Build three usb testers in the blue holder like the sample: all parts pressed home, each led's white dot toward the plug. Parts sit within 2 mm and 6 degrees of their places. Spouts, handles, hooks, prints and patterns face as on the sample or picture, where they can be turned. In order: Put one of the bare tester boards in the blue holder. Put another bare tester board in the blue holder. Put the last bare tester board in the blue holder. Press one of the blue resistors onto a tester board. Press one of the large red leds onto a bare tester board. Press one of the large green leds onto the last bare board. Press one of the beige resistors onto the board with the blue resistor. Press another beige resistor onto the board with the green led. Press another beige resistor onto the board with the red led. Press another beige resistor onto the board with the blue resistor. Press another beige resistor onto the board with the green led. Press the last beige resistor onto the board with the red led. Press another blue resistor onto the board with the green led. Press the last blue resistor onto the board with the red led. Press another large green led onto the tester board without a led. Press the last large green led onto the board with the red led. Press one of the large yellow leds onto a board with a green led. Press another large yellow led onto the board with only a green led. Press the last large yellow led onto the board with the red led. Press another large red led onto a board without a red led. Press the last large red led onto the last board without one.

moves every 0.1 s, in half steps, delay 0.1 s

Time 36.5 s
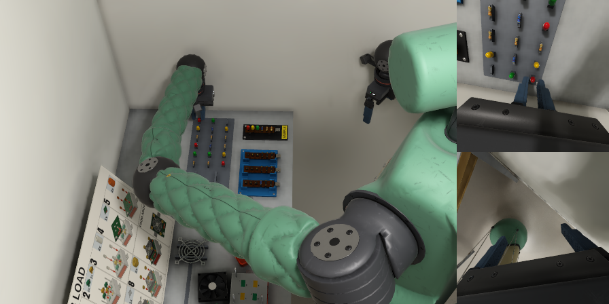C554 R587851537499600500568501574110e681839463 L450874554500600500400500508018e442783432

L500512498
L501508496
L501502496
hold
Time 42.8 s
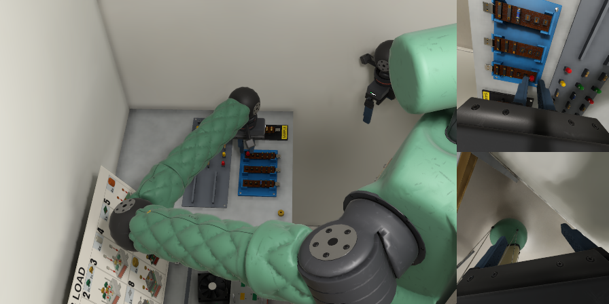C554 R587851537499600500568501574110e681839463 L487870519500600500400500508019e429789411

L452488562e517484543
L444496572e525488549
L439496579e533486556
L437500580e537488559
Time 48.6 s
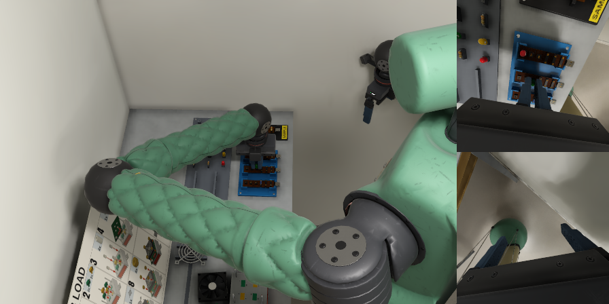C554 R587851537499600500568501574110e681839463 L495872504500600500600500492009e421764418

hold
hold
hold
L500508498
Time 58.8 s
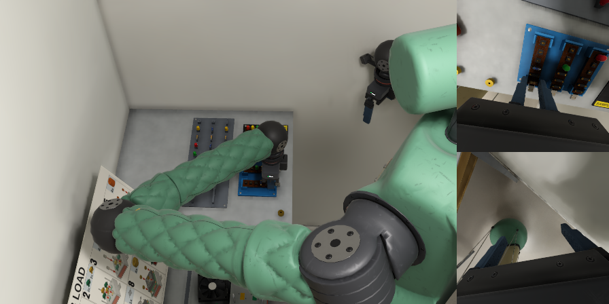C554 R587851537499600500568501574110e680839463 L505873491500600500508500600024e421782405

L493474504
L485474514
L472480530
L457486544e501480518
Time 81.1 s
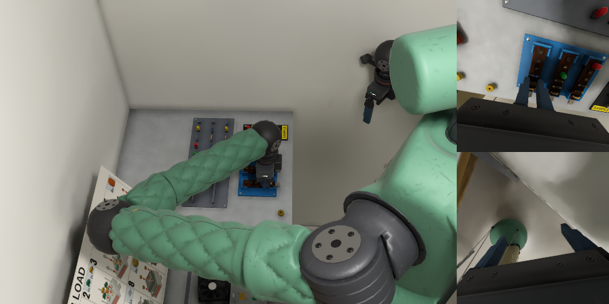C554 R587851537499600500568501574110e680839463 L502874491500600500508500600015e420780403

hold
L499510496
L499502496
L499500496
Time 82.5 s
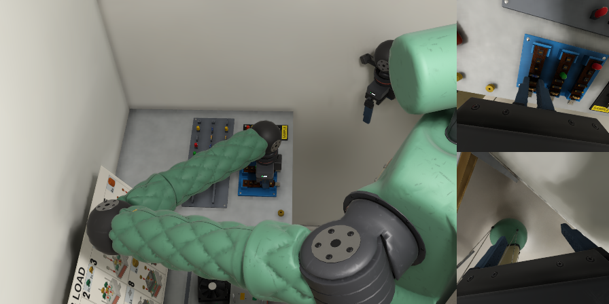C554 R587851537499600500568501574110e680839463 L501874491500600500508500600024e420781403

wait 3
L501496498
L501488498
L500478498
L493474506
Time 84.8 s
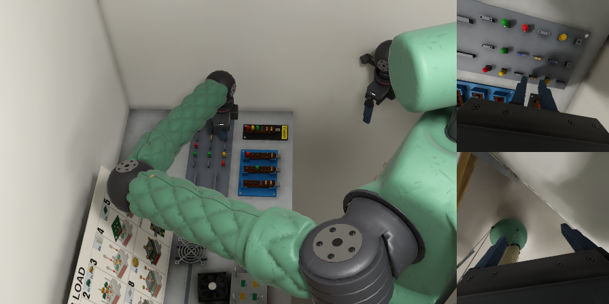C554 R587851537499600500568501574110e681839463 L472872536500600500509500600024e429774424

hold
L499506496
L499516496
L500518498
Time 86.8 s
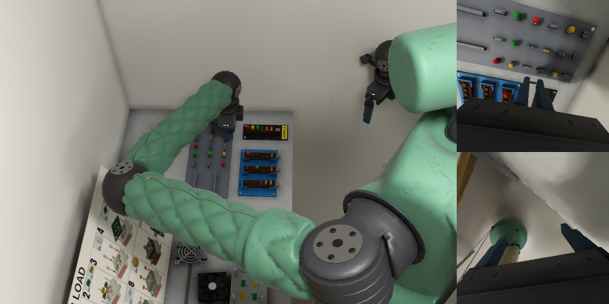C554 R587851537499600500568501574110e681839463 L478868529500600500508500600015e426772420

L568494427e491510480
L571500422500498500500e493514479
L572502424
L565508430
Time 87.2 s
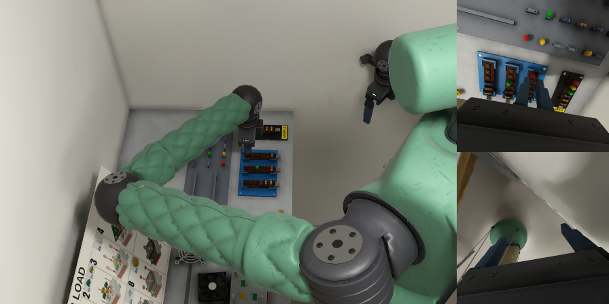C554 R587851537499600500568501574110e681839463 L491868515500600500508500600015e424774416

L557512438
L541512457
L523508476
L511506487
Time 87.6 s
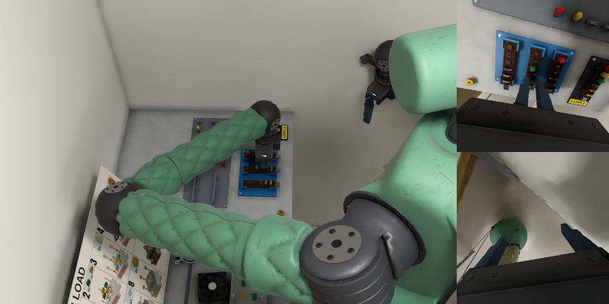C554 R587851537499600500568501574110e681839463 L502870504500600500508500600015e423778413

hold
hold
hold
L499502496
L499506496
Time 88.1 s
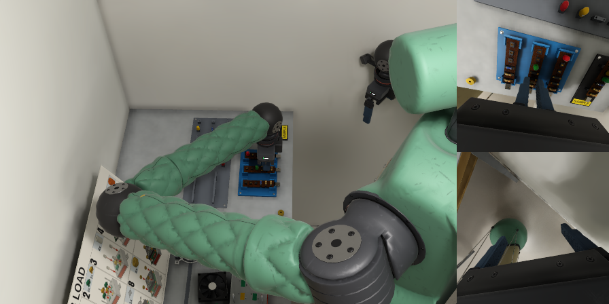C554 R587851537499600500568501574110e680839463 L502871504500600500508500600015e424779412

L500508498
L500506498
L501506498
L501506498
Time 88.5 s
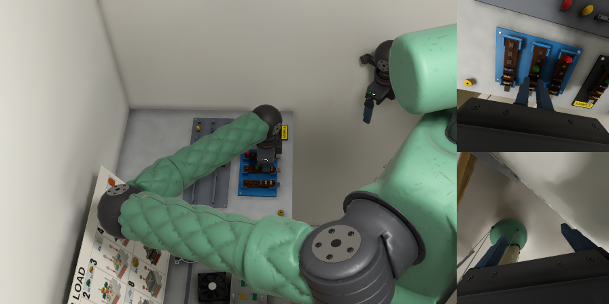C554 R587851537499600500568501574110e681839463 L502873503500600500508500600015e424780412

hold
hold
hold
L500510498
L500520498
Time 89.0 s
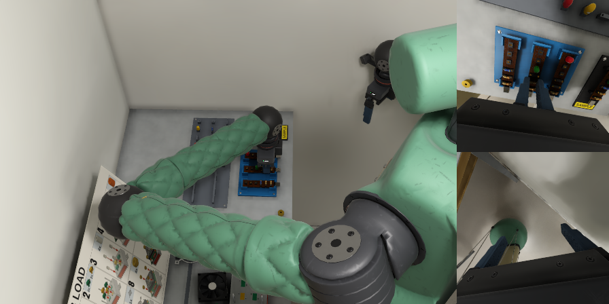C554 R587851537499600500568501574110e680839463 L502874504500600500508500600015e425780412

L499522496
L499518496
L499510496e503502505
L499500496
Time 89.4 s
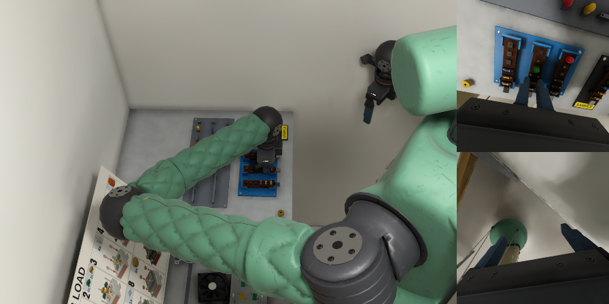C554 R587851537499600500568501574110e680839464 L502874504500600500508500600015e425781412

L499498496
hold
hold
hold
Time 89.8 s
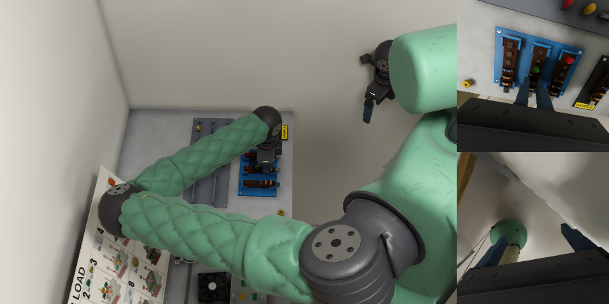C554 R587851537499600500568501574110e680839463 L502874504500600500508500600015e424780412

L501498498500500500510
L501498498500500500509
hold
hold
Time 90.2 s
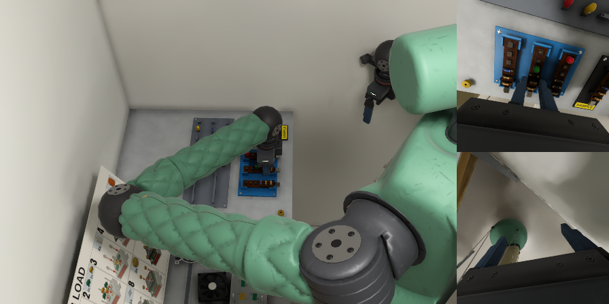C554 R587851537499600500568501574110e680839463 L502874503500600500508500600024e425780413

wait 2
L500494498
L500486498
L500478498
L493474504
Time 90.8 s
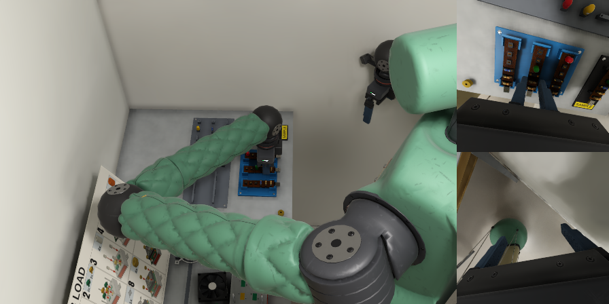C554 R587851537499600500568501574110e680839463 L502873504500600500508500600024e424779413

L482474511
L463480524
L446486538
L432492550
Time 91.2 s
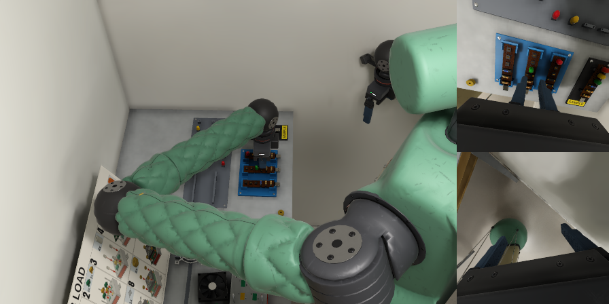C554 R587851537499600500568501574110e680839463 L498869507500600500508500600024e423777413

L427496555e505484519
L424496558
L424496558
L421498557
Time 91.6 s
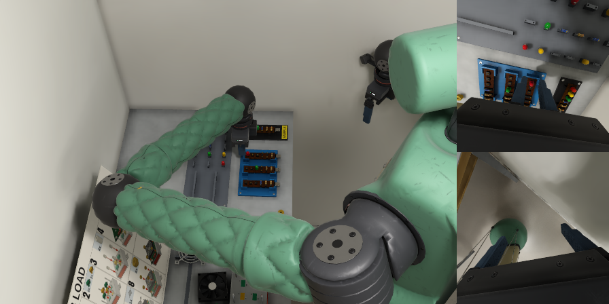C554 R587851537499600500568501574110e681839463 L483868519500600500508500600024e423773415

L423500556
L430506551e520500532
L441512544e522502532
L458512531
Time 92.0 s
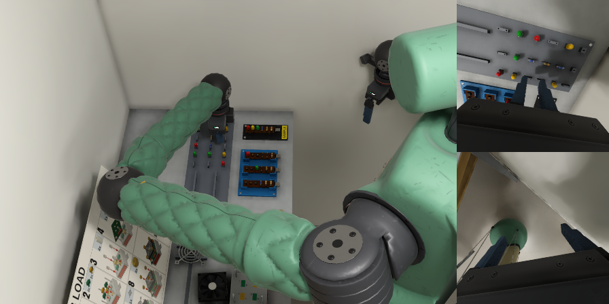C554 R587851537499600500568501574110e681839463 L465870533500600499508500600024e426772421

L475510517
L491504504
hold
L500496498500502500500
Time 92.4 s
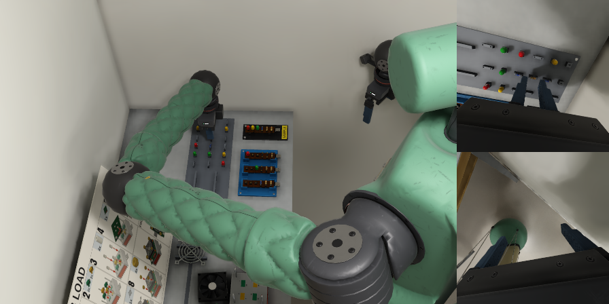C554 R587851537499600500568501574110e681839463 L460872537500600500508500600024e427773422

hold
hold
L501506498
L501514498
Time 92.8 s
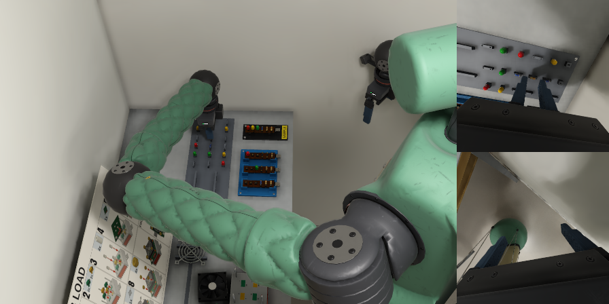C554 R587851537499600500568501574110e681839463 L460872537500600500508500600024e428773423

L499518496
L499516496
L501510496
L501504498
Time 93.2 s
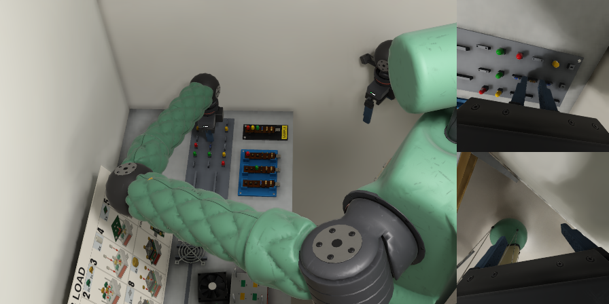C554 R587851537499600500568501574110e681839463 L460876537500600499508500600024e429776423

L500500498
L500498498502500500492
hold
hold
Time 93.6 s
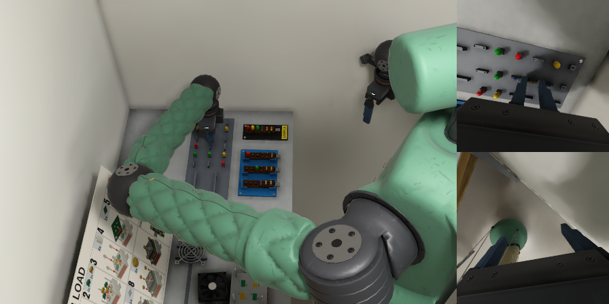C554 R587851537499600500568501574110e681839463 L460877537500600500508500600024e429776423

L501496496500500502493
hold
L501496498500500500494
L500488498
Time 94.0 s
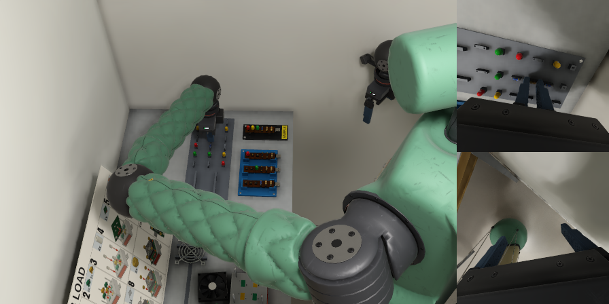C554 R587851537499600500568501574110e681839463 L460877537500600500508500600015e429776422

L500474498
L505464495
L516460488
L534464481e497486503
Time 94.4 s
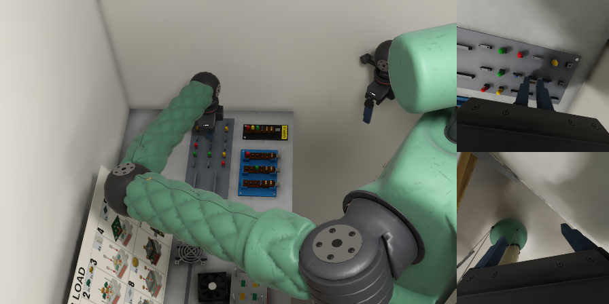C554 R587851537499600500568501574110e681839463 L461873537500600500508500600015e428774422

L557474471e499490504
L577486462
L592494454
L599498450
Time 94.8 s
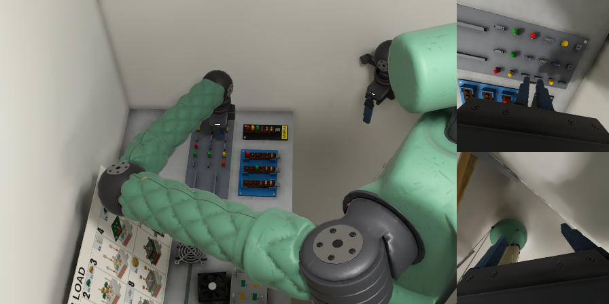C554 R587851537499600500568501574110e681839463 L472867531500600500508500600015e426771420

L598500448e512516507
L595504451e515516511
L584508458e517520512
L568512466
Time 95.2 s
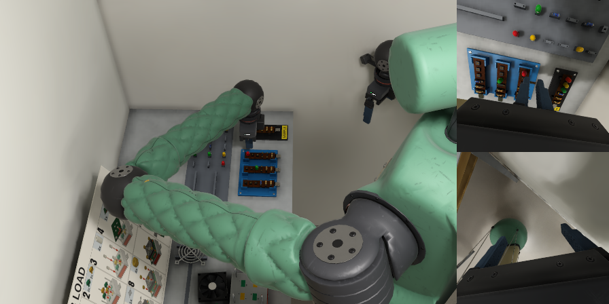C554 R587851537499600500568501574110e681839463 L493868521500600500508500600015e427774420

L544512477
L523508486
hold
hold
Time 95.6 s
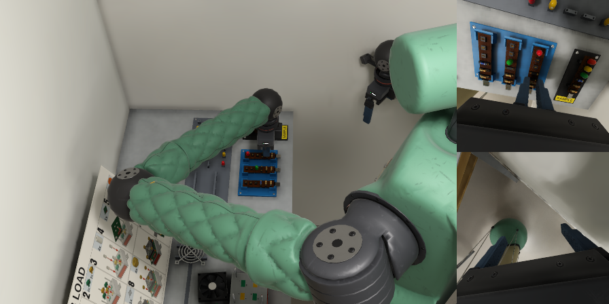C554 R587851537499600500568501574110e680839463 L503871516500600500508500600015e429778421

hold
L500502498
L500506498
L500508498
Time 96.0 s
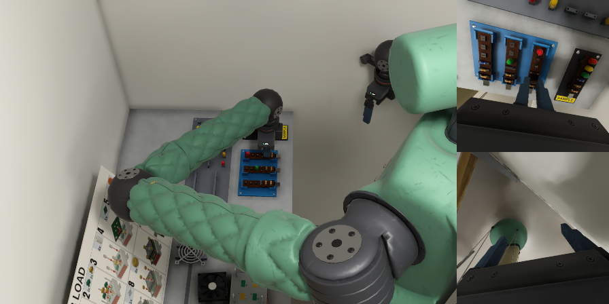C554 R587851537499600500568501574110e680839463 L503871516500600500508500600015e429778421

L500506498
L499506496
L499506496
hold
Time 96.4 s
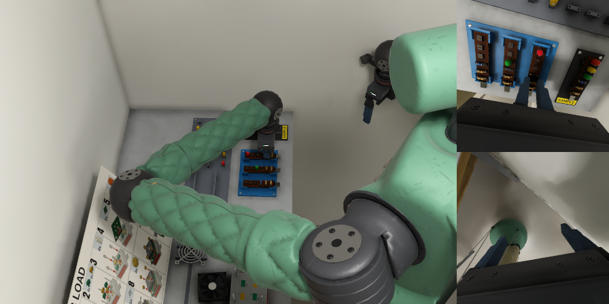C554 R587851537499600500568501574110e680839463 L503873516500600500509500600015e430779421

hold
hold
L501510498
L501520498
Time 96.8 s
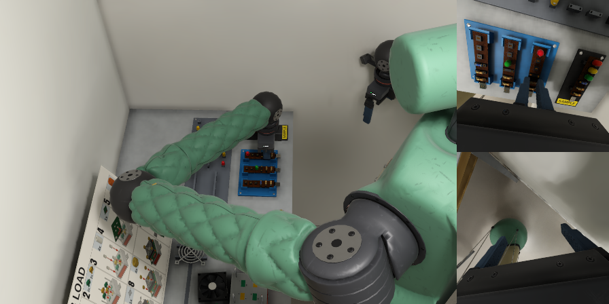C554 R587851537499600500568501574110e680839463 L503874516500600500508500600015e430780421

L501520496
L499518496
L499508496
L499500496
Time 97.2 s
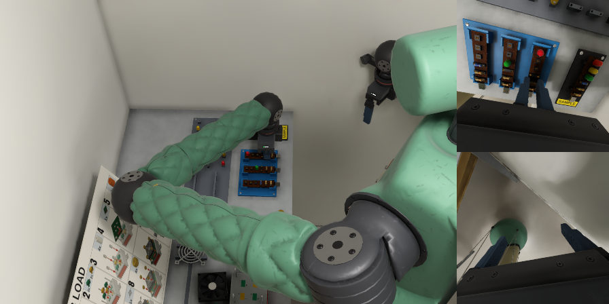C554 R587851537499600500568501574110e680839464 L503874516500600500508500600015e430780421

L499498496
hold
hold
hold
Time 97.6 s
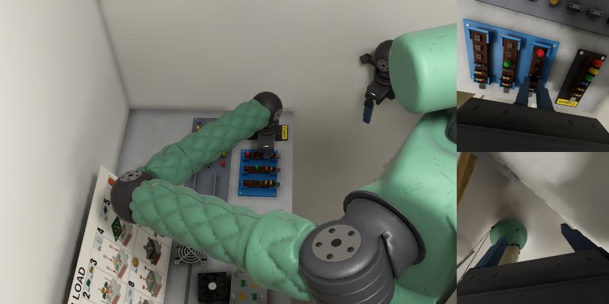C554 R587852538499600500568501574110e680839464 L503874516500600500508500600015e430780421

L501498496500500500510
L501498496500500500509
L500498498
L500496498
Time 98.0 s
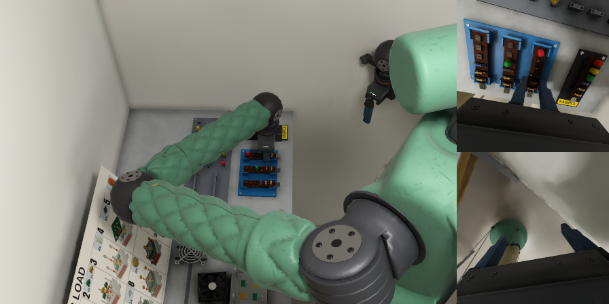C554 R587851537499600500568501574110e680839463 L503875516500600500508500600024e430780421

hold
hold
hold
L500488498
L498478499
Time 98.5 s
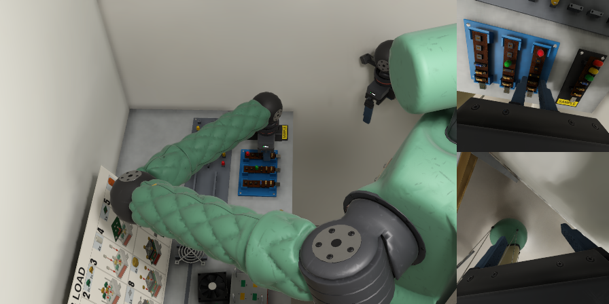C554 R587851537499600500568501574110e680839463 L503874516500600500508500600024e430780421

L490472500
L478474503
L455478509e489480499
L432484517e486478495
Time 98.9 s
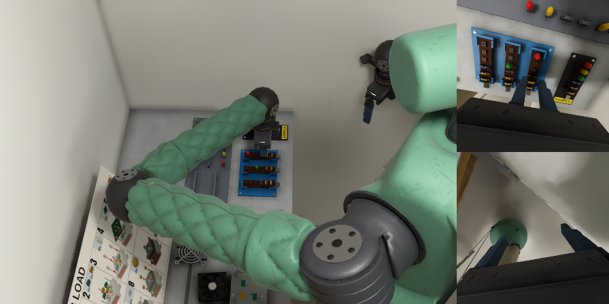C554 R587851537499600500568501574110e680839463 L500869517500600500508500600024e428777420

L413490522e485482491
L403496524
L399500525
L401502525
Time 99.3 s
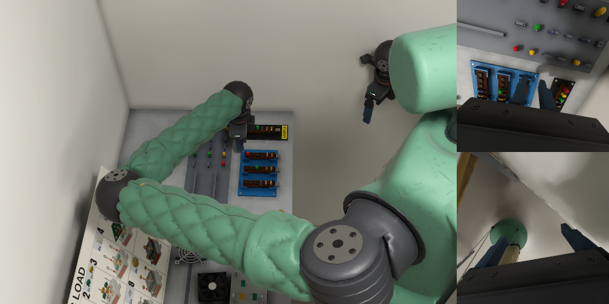C554 R587851537499600500568501574110e680839463 L481868523500600500508500600024e424773417

L410506520
L422510518e503500505
L447512511e506502509
L467510508
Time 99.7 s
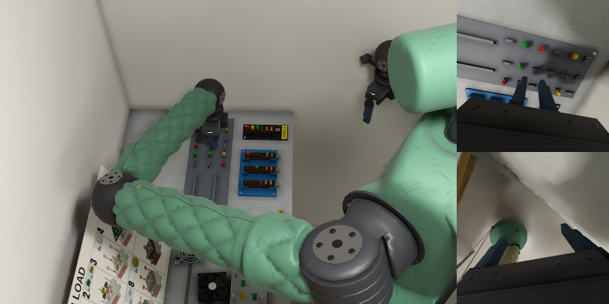C554 R587851537499600500568501574110e681839463 L462871528500600500509500600024e422772415

L486506501
hold
L499496496
hold
